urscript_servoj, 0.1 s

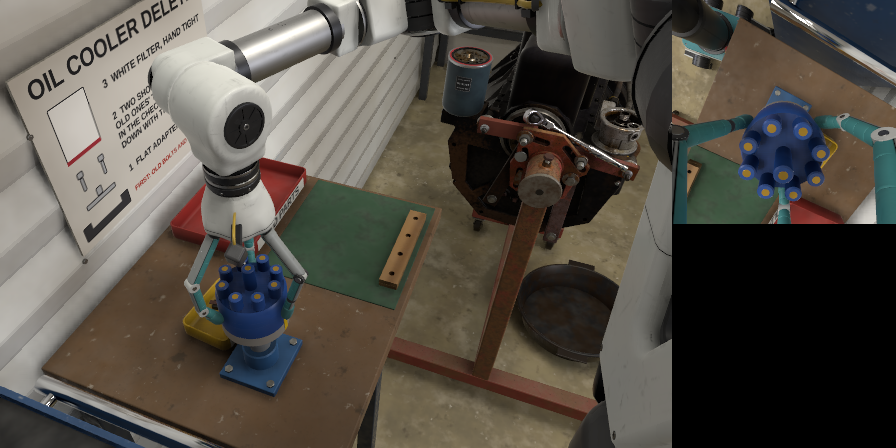R joints 66 52 -77 110 -106 89 -112, 428 -172 986, 0 0 -100, 98 -18 0, 87, tips 0 -50 198, 41 25 199, -45 27 199. Torso joints 505. Camera 212 274 1572, 16 -72 -68, -98 -22 0
servoj([1.1527, 0.9040, -1.3513, 1.9272, -1.8561, 1.5531, -1.9584])
rq_move(128)
set_thumb([0.000, -0.050, 0.198])
set_index([0.041, 0.025, 0.199])
set_middle([-0.045, 0.027, 0.199])
set_torso([0.505])

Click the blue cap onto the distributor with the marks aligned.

servoj([1.1559, 0.9062, -1.3480, 1.9325, -1.8491, 1.5560, -1.9563])
rq_move(149)
set_thumb([0.000, -0.012, 0.191])
set_index([-0.005, -0.002, 0.185])
set_middle([0.004, -0.003, 0.185])
